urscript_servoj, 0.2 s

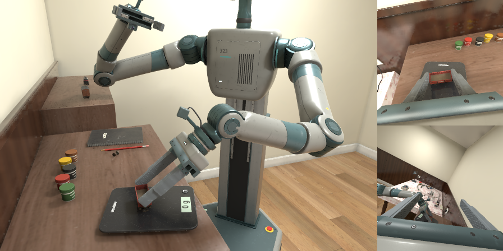R joints 51 59 0 142 -99 62 11, 500 -217 449, 72 69 -8, 68 -66 32, 128. L joints 59 19 -51 81 -123 57 -3, 821 -14 62, 53 -59 -61, -75 -67 0, 68. Torso joints 760. Camera 1275 323 436, -85 -40 -35, -43 90 0
servoj([0.8887, 1.0321, -0.0055, 2.4856, -1.7341, 1.0813, 0.1940]) # right
rq_move(0) # right
servoj([1.0331, 0.3290, -0.8973, 1.4142, -2.1494, 0.9894, -0.0457]) # left
rq_move(119) # left
set_torso([0.760])

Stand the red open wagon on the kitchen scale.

servoj([1.0295, 0.3282, -0.8984, 1.4125, -2.1514, 0.9848, -0.0473]) # left
rq_move(126) # left
